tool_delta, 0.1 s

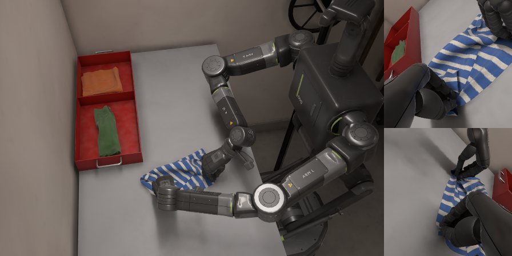R 80 1218 716, -3 100 -1, -94 -4 -35, 0, tips 15 41 124, 21 49 125, 3 47 125, -13 47 122, -28 49 109. L -80 1217 644, -1 100 3, 22 4 -97, 0, tips 15 -39 124, 22 -50 126, 3 -45 124, -13 -47 121, -28 -49 109. Base. Camera 1234, 0 79 62, 100 0 0

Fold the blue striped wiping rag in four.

R500500496500500500500t506539477i497478488m502488493r500501500l500501500 L501500498500500500500t506461477i496525488m502509495r500499500l500499500 B500500500
